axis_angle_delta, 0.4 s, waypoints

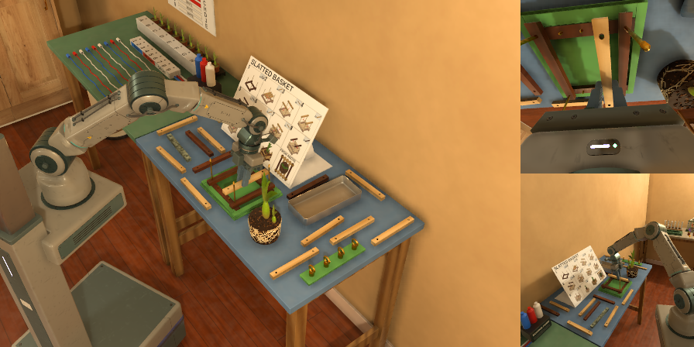R 401 -425 76, -20 9 -98, -38 -93 0, 17. Base. Camera -697 -1194 1298, 63 40 -66, 53 -85 -2

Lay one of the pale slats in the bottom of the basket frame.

position: 0.1 0.0 -1.5; rotation: 0.06 -0.08 0.99 1.6; gripper: 0.0
base: 0.0 0.0 0.0
